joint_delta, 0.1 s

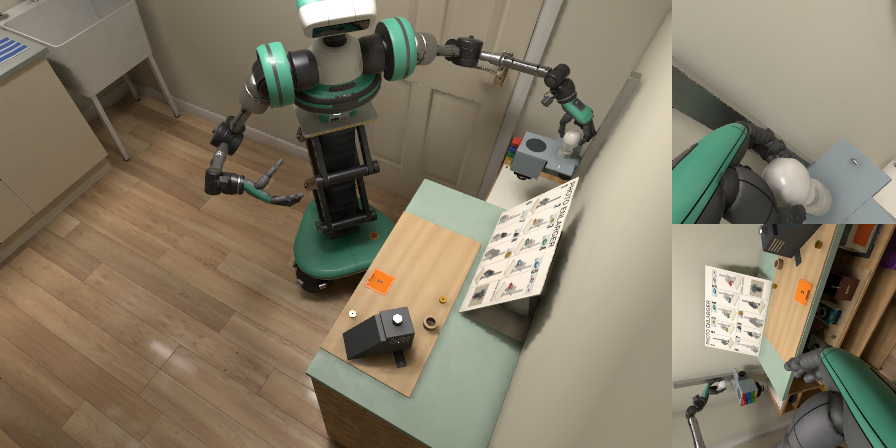R joints -10 37 30 115 116 -89 65, 345 -249 1104, -22 96 16, 71 27 -65, 96, tips 15 -12 123, 21 106 124, 4 106 125, -13 107 122, -28 104 102. L joints -26 67 45 83 60 -58 10, 395 712 1014, 8 8 -99, -84 -53 -11, 48, tips 14 -18 124, 23 -81 125, 5 -82 126, -10 -42 56, -22 -42 51. Torso joints 316. Base. Camera 1228 -334 2064, -57 14 -81, 29 95 -4

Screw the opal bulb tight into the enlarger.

R503501497496499500499500t500500500i500500500 L552537463379736491109485t504482497i500508499m501508498r500500500l500500500 B500500500
